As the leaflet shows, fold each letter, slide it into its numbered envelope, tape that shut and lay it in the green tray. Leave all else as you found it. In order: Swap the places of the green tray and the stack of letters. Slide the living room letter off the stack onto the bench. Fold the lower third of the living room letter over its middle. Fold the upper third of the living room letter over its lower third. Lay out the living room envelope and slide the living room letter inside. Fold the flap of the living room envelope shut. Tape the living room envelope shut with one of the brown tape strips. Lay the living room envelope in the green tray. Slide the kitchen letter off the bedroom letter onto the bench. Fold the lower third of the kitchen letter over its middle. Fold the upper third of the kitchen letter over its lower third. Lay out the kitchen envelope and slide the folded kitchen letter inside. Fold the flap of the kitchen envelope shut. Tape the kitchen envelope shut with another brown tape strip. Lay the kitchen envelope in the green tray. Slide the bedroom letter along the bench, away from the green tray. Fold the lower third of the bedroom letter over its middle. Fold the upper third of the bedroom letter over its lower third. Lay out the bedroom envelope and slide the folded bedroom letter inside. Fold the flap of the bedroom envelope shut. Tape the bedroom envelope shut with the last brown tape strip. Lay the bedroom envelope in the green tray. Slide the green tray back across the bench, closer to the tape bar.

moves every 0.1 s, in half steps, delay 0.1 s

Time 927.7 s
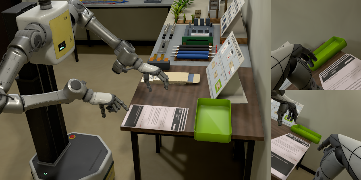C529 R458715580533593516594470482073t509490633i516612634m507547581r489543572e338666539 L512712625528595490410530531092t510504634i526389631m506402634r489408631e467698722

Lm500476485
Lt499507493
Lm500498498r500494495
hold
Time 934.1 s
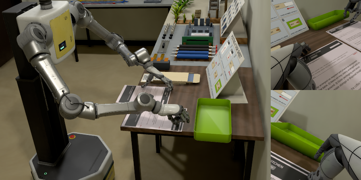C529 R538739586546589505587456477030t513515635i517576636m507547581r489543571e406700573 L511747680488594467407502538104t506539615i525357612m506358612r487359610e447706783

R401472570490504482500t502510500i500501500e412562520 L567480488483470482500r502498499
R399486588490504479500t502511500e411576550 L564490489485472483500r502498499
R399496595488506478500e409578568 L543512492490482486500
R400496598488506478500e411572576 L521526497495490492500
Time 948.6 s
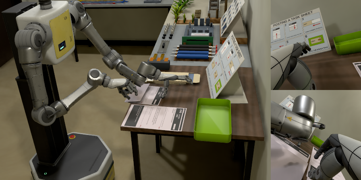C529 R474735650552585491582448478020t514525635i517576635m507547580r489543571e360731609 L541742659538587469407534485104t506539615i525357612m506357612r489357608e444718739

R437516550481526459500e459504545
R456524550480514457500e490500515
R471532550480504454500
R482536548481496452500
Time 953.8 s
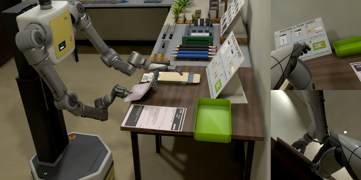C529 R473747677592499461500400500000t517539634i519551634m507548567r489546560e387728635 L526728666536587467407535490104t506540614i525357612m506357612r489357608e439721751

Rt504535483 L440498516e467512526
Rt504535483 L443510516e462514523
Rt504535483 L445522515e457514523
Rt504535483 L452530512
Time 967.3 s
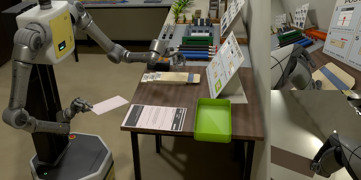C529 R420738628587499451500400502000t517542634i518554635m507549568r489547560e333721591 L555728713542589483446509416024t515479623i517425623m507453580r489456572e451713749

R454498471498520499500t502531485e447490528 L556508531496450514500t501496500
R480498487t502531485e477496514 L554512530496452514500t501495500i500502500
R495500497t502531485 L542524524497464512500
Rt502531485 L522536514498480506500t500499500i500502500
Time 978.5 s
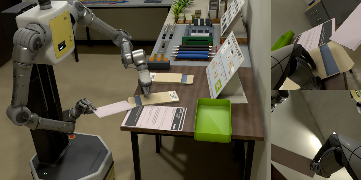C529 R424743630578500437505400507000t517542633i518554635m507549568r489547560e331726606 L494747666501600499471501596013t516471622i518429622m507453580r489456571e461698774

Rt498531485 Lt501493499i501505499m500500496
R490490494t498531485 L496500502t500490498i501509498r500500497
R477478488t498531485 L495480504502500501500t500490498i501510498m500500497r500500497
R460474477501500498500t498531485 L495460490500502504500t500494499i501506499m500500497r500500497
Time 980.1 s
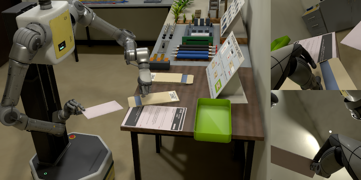C529 R410738622579498438501400504000t517541633i518554635m507549568r489547560e320720598 L489739653484599496476500597012t516470622i518429624m507453580r489456572e468695765

Rt498531485 L481498429493506526500
Rt498531485 L484506443493504522500
R497498501t498531485 L491512466496502514500
Rt498531485 L494510487
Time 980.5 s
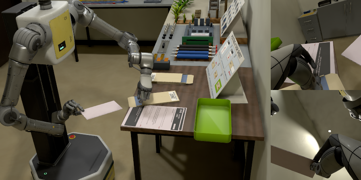C529 R409738621579498438500400503000t517541633i518554635m507549568r489547560e320719597 L486740641468594494480499598012t516470622i518429624m507453580r489456572e471694753

Rt498531485
Rt498531485
Rt498531485
Rt498531485 L499502502
Rt498531485 L498514503
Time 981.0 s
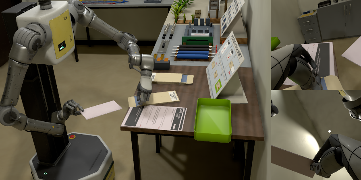C529 R409738621579498438500400503000t517541633i518554635m507549568r489547560e319719597 L485741639466594493480500598012t516470622i518429624m507453580r489456572e471695751

Rt498531485 L500526504
Rt498531485 L500530504
Rt498531485 L498524503
Rt498531485 L497514501
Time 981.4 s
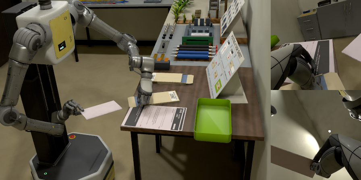C529 R409738621579498438500400503000t517541633i518554635m507549568r489547560e319719597 L485745640466594493480500598012t516470622i518429624m507453580r489456572e469697751

Rt498531485
Rt498531485
Rt498531485
Rt498531485 Lt500498500i500502500
Rt498531485 Lt501495500i501505500
Rt498531485
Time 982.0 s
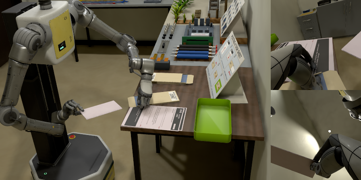C529 R409738621579498438500400503000t517541633i518554635m507549568r489547560e319719597 L485747640467594493480500598012t516470622i518429624m507453580r489456572e469697751

Rt497531485 L499498502t501495500i501505500
Rt497531485 Lt501495500i500505500
Rt497531485 Lt501495500i500505500
Rt497531485 Lt501495500i500505500
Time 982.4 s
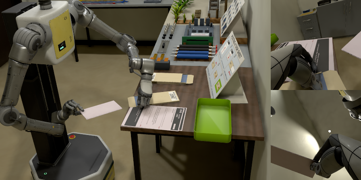C529 R409738621579498438500400503000t517541633i518554635m507549568r489547560e319719597 L485747640467594493480500598003t517463622i519435624m507453580r489456572e469697751

Rt497531485 Lt501495500i501505500
Rt497531485 Lt501495500i501505500
Rt497531485 Lt501495500i501505499
Rt497531485 Lt500497499i500503498m500500499r500500499
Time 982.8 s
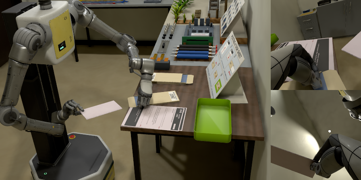C529 R409738621579498438500400503000t517541633i518554635m507549568r489547560e319719597 L485747640467594493480500598000t518457622i520441624m507453580r489456572e469697751

Rt497531485 Lt500496498i500505497m500500498r500500498
Rt497531485 Lt500495498m500500497r500500497
Rt497531485 Li501505498m500500496r500500497
Rt497531485 Lt500494498i501506498r500500497
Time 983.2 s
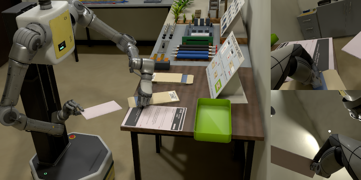C529 R409738621579498438500400503000t517541633i518554635m507549568r489547560e319719597 L485747640467594493480500598000t519455622i520443623m507453579r489456570e469697751

Rt497531485 Lt500493497m500500497r500500497
Rt497531485 L499498502500502500500t500493497m500500497r500500497
Rt497531485 Lt501493497m500500497r500500497
Rt497531485 L499494502500498500500t501493497m500500497r500499497
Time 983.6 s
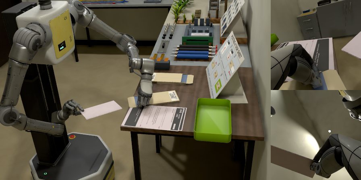C529 R409738621579498438500400503000t517541633i518554635m507549568r489547560e319719597 L485747640467594493480500598000t519456622i520443624m507453574r489456566e469697751

Rt497531485 L499480502500494500500
R499498502t497531485 L499470502500488500500t500493497m500500497r500499497
Rt497531485 L498476503500478500500
Rt497531485 L498490503500472500500t500493497i501506497m500499497r500499498
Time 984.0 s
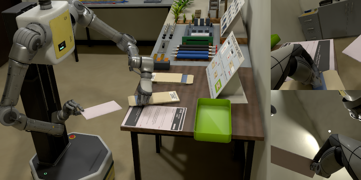C529 R409738621579498438500400503000t517541633i518554635m507549568r489547560e319719597 L485744640467594492476500597000t519455622i520443624m507453571r489455562e469697752

Rt497531485 L498496503498468499500t501491496i502507496r500498499
Rt497531485 L498498503498468499500t501490495i502509495
Rt497531485 L498498503500468500500t501488495i502510494
Rt497531485 L496498502500468500500t501487494i501512493
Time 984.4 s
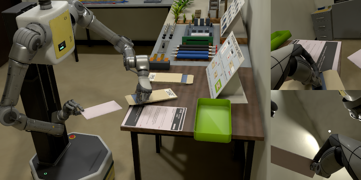C529 R409738621579498438500400503000t517541633i518554635m507549568r489547560e319719597 L486743640469594485455500590000t519455622i520443624m507452568r489453560e463703755

Rt497531485 L496502502500468500500t501486493i502513492
Rt497531485 L496508502501472498500t501486493
Rt497531485 L497522501501482498500t502485493
Rt497531485 L498528499t501485493
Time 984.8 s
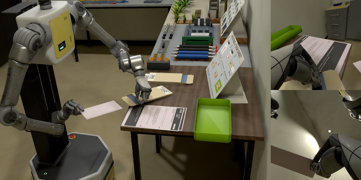C529 R409738621579498438500400503000t517541633i518554635m507549568r489547560e320719597 L485743641473594478437500577000t519455623i519443624m507452568r489453560e455710754

Rt497531485 L499520502t501488494i502511494
Rt497531485 Lt500493496i501507496m500500499
Rt497531485 Lt500492496
Rt497531485 Lt501491496i502508496
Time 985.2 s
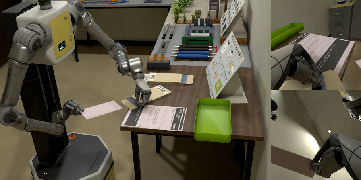C529 R409738621579498438500400503000t517541633i518554635m507549568r489547560e320719597 L486747640474594478434500575000t519455622i519443624m507452568r489453560e453712754

Rt497531485 L496500502t500494497i501506497
Rt497531485 L491498504t500493497i501507497
Rt497531485 L488496504t501493497
Rt497531485 Lt500493498i501506497
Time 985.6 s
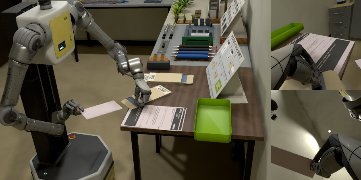C529 R409738621579498438500400503000t517541633i518554635m507549568r489547560e320719597 L485747640474594478434500575000t519455622i520443624m507452567r489453560e453712754

Rt497531485 L496498500
Rt496531485 Lt501493497
Rt496531485 Lt501493497i502507496
Rt496531485 L499498502t501495498i501505497m500500502r500502503
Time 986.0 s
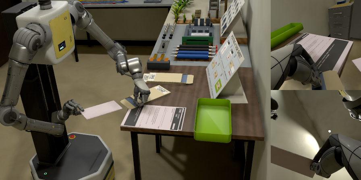C529 R409738621579498438500400503000t517541633i518554635m507549568r489547560e320719597 L484747641474594478434500575000t519455622i519443624m507452567r489453560e452712754

Rt496531485 Lt500499500i500501500m500501507r500503507
Rt496531485 Lt499502500i499498500m500502508r500503507
Rt496531485 Lt499506500i499495500m500501505r500501506
Rt496531485 Lt499508499i499492499m499500502r500500504
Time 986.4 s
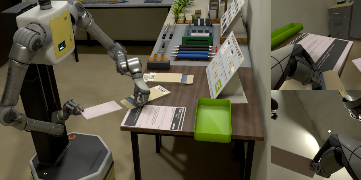C529 R409738621579498438500400503000t517541633i518554635m507549568r489547560e320719597 L484747641474594478434500576000t518457623i519442624m507453574r489456567e452712754

Rt496531485 Lt499510500i499490500m499500502r500500503
Rt496531485 Lt499510500i499490500m500500502r500500502
Rt496531485 Lm500500502
Rt496531485 Lm500500502
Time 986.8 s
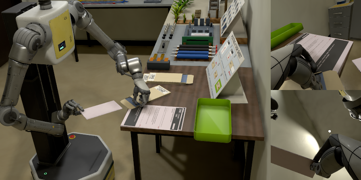C529 R409738621579498438500400503000t517541633i518554635m507549568r489547560e320719597 L484747641474594478434500576010t517468622i518430624m507453576r489456571e452712754

Rt496531485 Lm500500504
Rt496531485
Rt496531485
Rt496531485
Rt496531485
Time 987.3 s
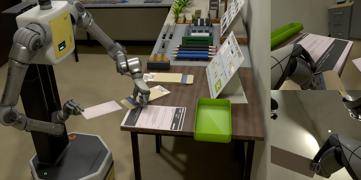C529 R409738621579498438500400503000t517541633i518554635m507549568r489547560e320719597 L484747641474594478434500576013t516470622i518428624m507453580r489456571e452712754

R504498505t496531485 L499492502
R522492514498498503500t496531485 L499474502
R538486522496498507500t496531485 L501460510502504497500
R546482525495498508500t496531485 L507466530506514490500
R540484523496498507500t496531485 L513482551509522482500
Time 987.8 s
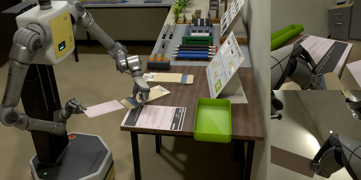C529 R413736623579499439502400505000t517541633i518554635m507549568r489547560e322720598 L484742641475594478435500576013t516470622i518428624m507453580r489456571e454711755

R524490515t496531485 L516494560511526479500
Rt496531485 L514500563513528480500
Rt496531485 L517500563513530480500
Rt496531485 L515500562513528480500
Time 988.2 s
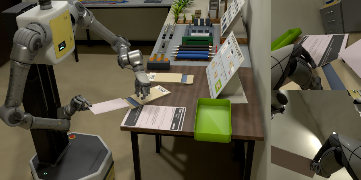C529 R419734626580500439505400506000t517541633i518554635m507549568r489547560e324722598 L488741653486598489449502586013t516470622i518428624m507453580r489456571e459704765

Rt496531485 L515502559512526481500
Rt496531485 L511500550511522483500
Rt496531485 L506500528506514490500
Rt496531485
